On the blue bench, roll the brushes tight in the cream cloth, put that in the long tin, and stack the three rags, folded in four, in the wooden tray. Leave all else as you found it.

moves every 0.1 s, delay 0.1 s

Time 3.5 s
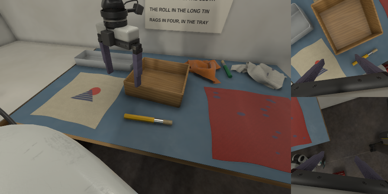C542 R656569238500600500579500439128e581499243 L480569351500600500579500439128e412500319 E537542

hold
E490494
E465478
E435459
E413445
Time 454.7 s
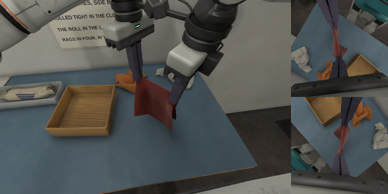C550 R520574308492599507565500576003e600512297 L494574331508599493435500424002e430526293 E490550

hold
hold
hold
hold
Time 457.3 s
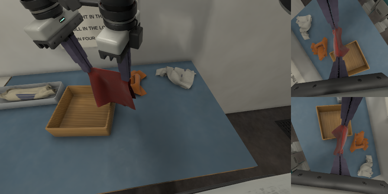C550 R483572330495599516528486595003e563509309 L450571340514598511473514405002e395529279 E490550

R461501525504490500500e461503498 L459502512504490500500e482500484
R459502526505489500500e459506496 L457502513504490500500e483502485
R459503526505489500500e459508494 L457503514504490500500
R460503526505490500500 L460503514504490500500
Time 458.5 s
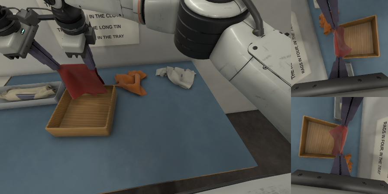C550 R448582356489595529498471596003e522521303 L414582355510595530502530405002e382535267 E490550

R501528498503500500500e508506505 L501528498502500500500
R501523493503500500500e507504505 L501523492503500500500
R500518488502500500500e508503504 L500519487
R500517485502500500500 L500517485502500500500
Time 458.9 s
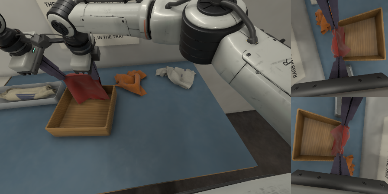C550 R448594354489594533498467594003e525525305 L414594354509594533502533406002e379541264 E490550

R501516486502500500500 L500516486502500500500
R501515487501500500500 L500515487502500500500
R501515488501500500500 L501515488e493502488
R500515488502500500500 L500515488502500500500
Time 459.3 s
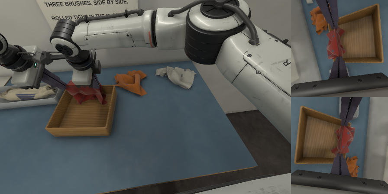C550 R448601348489593535498464593003e528526307 L414601347509593536502536407002e375545257 E490550

R500514488 L500513488
R501512487501500500500 L500513487501500500500
R501511488501500500500 L500512488501500500500
R501510489502500500500 L501511489502500500500
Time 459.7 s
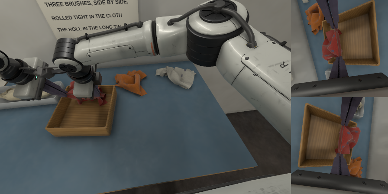C550 R448607343489592537498462593003e528528307 L414607342509592538502538408002e372546251 E490550

R500506493 L500506493501500500500
R500502498
L500500500
hold
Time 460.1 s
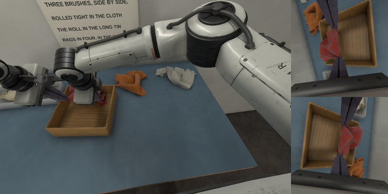C550 R448609340489591539498461592003e528528307 L414609340509591539502539408002e370547248 E490550

hold
R500487503 L500487503
R500474507 L500474507
R500470510e501484498 L499470509
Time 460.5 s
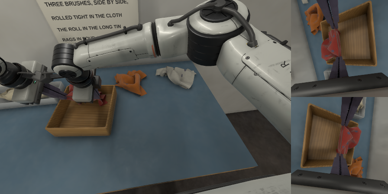C550 R448605341489591539498461592003e529527307 L414605341510591539502539408002e370546248 E490550

R500472510501500500500 L499472511501500500500
R499473511 L500473512
R500473513502500500500 L500473513502500500500
R500473515503500500500 L499473515503500500500
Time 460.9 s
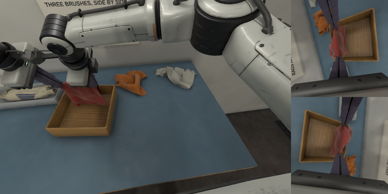C550 R448593346489591540498460592003e529522306 L414593345510591540502540408002e372543252 E490550

R500472516504500500500 L499472516504500500500
R499472518505500500500 L499472518505499500500
R499473520507500500500 L499473520507499501500
R500479521508500500500e497490496 L499479521508500501500e503492505
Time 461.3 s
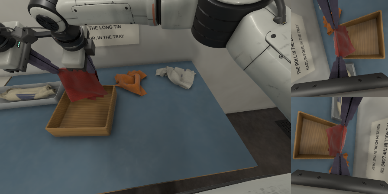C550 R448581354488588545498454589003e529517305 L414581353509588546502546411002e374539257 E490550

R500486521508500500500e497492496 L499486522508500500500
R499493523508500501500 L499494523508500500500
R499500525507500501500 L499500525508500500500
R499503527507499501500 L499503527507501500500
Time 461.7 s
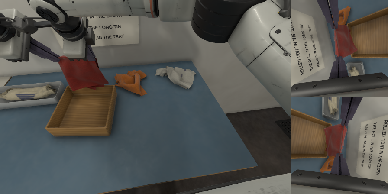C550 R448575364488582555498444583003e528515304 L414575363509582556502556417002e376538259 E490550

R499504527508499501500 L499504526507501499500
R500505523506500501500 L499505522506500499500
R499506517504500501500 L499505517505500500500
R499508512 L499508512
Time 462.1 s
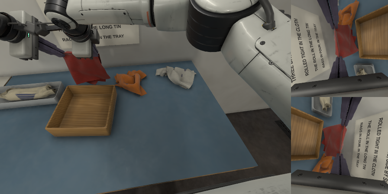C550 R448577374487577562499437578003e526519304 L413577374511577563502563422002e378540263 E490550

R500511507 L499511508
R500514504 L499514505
R500514503 L500515502
R500509502 L500510501
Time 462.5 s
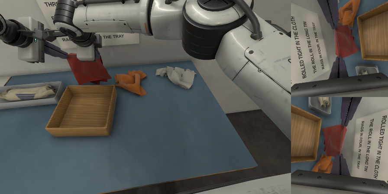C550 R447583378486576563499436577003e525523305 L413583377511576564501564423002e380544264 E490550

hold
hold
hold
hold
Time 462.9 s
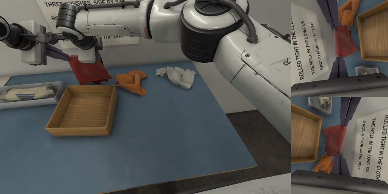C550 R447584378486576563499436577003e525524305 L413584377511576564501564423002e380544264 E490550

hold
R501500500
hold
R500500500
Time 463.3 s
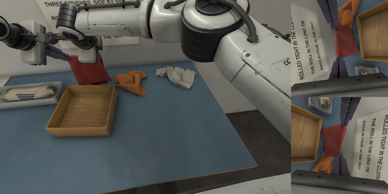C550 R448584378486576563499436577003e525524305 L413584377511576564501564423002e380544264 E490550

hold
hold
hold
hold
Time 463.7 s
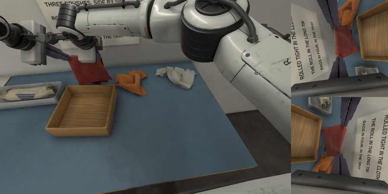C550 R448584378486576563499436577003e525524305 L413584377511576564501564423002e380544264 E490550

hold
hold
hold
hold
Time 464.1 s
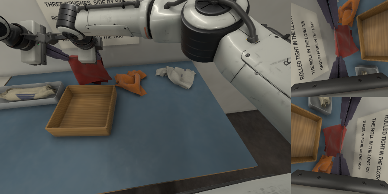C550 R447584378486576563499436577003e525524305 L413584377511576564501564423002e380544264 E490550

hold
hold
hold
R500501500 L500501500
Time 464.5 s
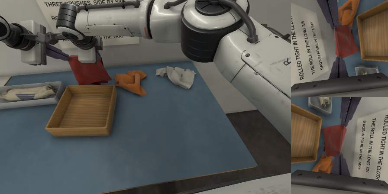C550 R447584378486576563499436577003e525524305 L413584377511576564501564423002e380544264 E490550

R500508499 L500508499
R500515498e499503500 L500515498
R500515497 L500515497
R500511495 L500511495
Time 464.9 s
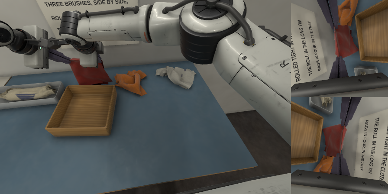C550 R447588377486576563499436577003e525525305 L413588376511576564501564423002e379545264 E490550

R501507492 L500507492
R501504488500500499500 L500504488
R501502483 L500502483500499500500e491498487
R501502479500501499500 L500501479500499501500e489495484
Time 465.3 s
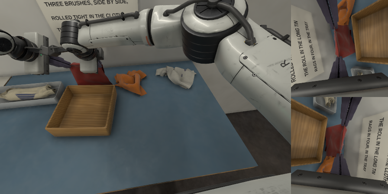C550 R448591373487576563498436577003e526525305 L413591372511576564502564423002e377547261 E490550

R502502477 L501501478
R501502478 L501503478
R501503480 L501504479
R500505480499500499500 L500505480499500500500
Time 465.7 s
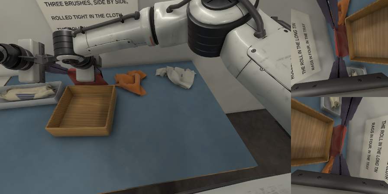C550 R448592363488576564499436577003e527522306 L414592362509576564501564424002e373546254 E490550

R500506481e500497499 L500507481
R500508481498500500500e499496499 L500508482498500500500
R501509482 L501509482498500500500
R501510482498500500500 L501510482498500500500
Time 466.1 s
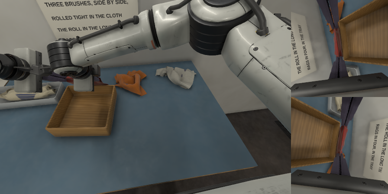C550 R448596354488577562498437578003e527521305 L414596354509577563502563422002e370546247 E490550

R501512483497500500500 L500512483497500500500
R501513484497500499500 L500513484497500500500
R501515484497500499500 L500515484497500500500
R501517484497501500500 L501517484497500500500
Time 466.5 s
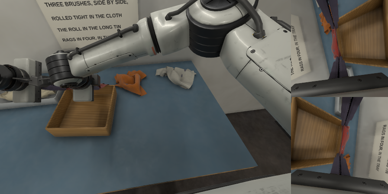C550 R448601347488580559498440580003e527522305 L414601346509580560502560420002e368547243 E490550

R500518484497500500500 L501517485497500500500
R500518485496500500500 L500517485497500500500
R500517485496500500500 L500517485496500500500
R500517484496500500500e497505499 L500517484496500500500
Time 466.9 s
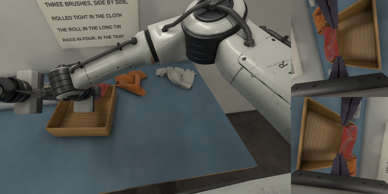C550 R448609340489583555498444583003e526526306 L414609339509582556502556417002e367548239 E490550

R501517484496500500500 L500518484496500500500
R501517484496500500500 L501517485496500499500
R501516486496500500500 L501516486496500499500
R501515487496500499500 L500515486496500500500
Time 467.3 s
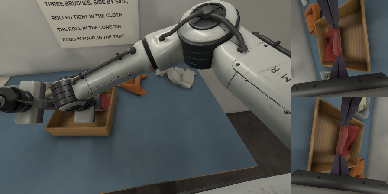C550 R448616333488586550499449586003e525528306 L414616333510586551502551414002e366549237 E490550

R500513487496500499500 L500513487496500500500
R500512488497500500500 L500512488496500500500
R501511489497500500500 L500512489497500500500
R501510489497500500500 L501511489497500500500
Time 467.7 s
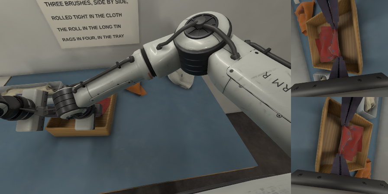C550 R449623327489589545498454589003e524532306 L414623326510588546502546411002e366550234 E490550

R500509490497500500500 L501509490497500500500
R500508492497500500500 L500507491497500500500
R500505495 L500504495
hold
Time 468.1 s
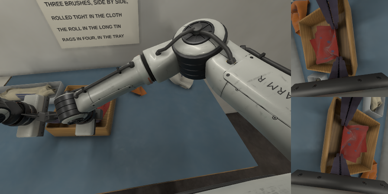C550 R449626324489590542498458591003e524534306 L415626323510590542502542409002e366550234 E490550

hold
L499500500
hold
L500500500499500500500
R501500497497500500500 L500501498497499500500
R501501495493500500500 L500501495494499500500
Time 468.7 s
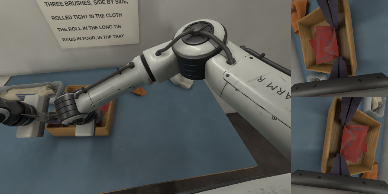C550 R449626323489590541498458591003e524535306 L414626323510591541502541409002e366550234 E490550

R500501494492500500500e504501502 L500501494492500500500
R500501493492500500500e502499501 L500500494492500500500
R500501493492500499500e503501501 L500500494493500500500
R500501494493500499500 L500501494493500500500
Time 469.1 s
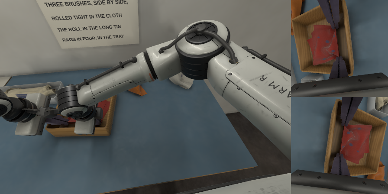C550 R449626320489595529498471596003e526535307 L415626320510595530502530405002e367550238 E490550

R501501496496500500500 L500501496495500500500
hold
R500500500
hold
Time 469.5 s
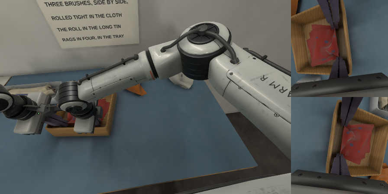C550 R449626319489596526498474596003e527536307 L415626318510596526502526403002e367550239 E490550

hold
R500500501500500500510 L500499501500500500510
R500500502500500500507 L500499502500500500508
hold
R500500502 L500500502500500500513
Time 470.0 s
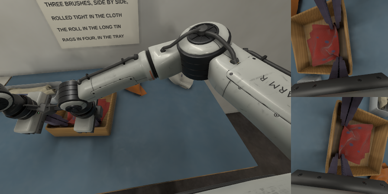C550 R449626320489596526498474596013e527536307 L415626319510596526502526403004e367550239 E490550

R500499502 L500499503
R500499502500500500506
R500500502 L500500501
hold
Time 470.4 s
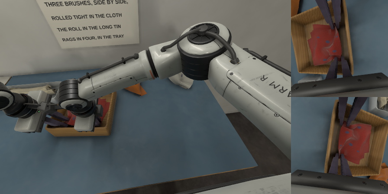C550 R449626321489596526498474596009e527536307 L415626320510596526502526403015e368550240 E490550

hold
hold
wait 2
R500498498499500500500 L500498498
R500495496498500500500 L500495497499500500500
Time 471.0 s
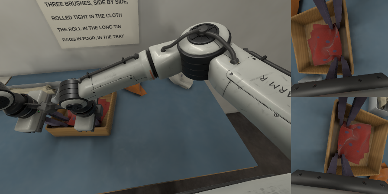C550 R449626321489596526498474596015e527536307 L415626320510596526502526403015e368550240 E490550

R500491497 L500491497498500500500
R500489498499500500500 L500489497
R500486498498500500500 L500487498498500500500
R500484499 L500484499e499493501
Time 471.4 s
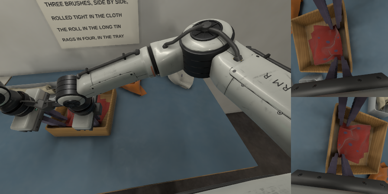C550 R449623319489596524498476597015e528535307 L415623318510597524502524403015e367549240 E490550

R500479500499500499500 L501479500499500500500e499489502
R500473500498500500503 L500474500498500500503e499490502
R500471501 L500471501
R501471502499500500505 L500470502499500500505
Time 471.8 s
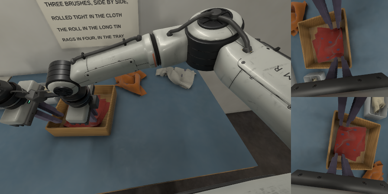C550 R449612319489597521498479598015e530528308 L414612318510597521502521402015e367545241 E490550

R502474503 L501473503
R504479506501501500500 L502477504
R508481509502502500500 L503480506501499500500
R513481513503503500504e510484501 L504481508502499500504
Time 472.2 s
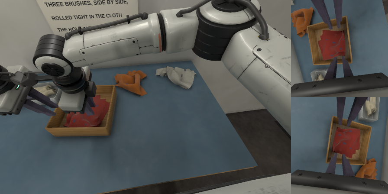C550 R450601321489597522499478598020e533523308 L415600320510597521503521402020e368542243 E490550

R517482516504504500500 L507481511503499499500
R520484520504505500500 L508482512503498499500
R524485523505506500500 L509483514503497500500
R527486525506506501504 L511484516504498500504
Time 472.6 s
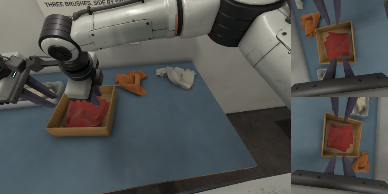C550 R457594328490596527505473596024e538519309 L418593324510596525505525403024e369541246 E490550

R531488529507507501500 L512486518505498500500
R534490531508508501500e527490502 L512488519506497499500
R536493533509509501500e529491501 L513490520507497499500
R534495533509508502500e528493500 L514492519507497499500
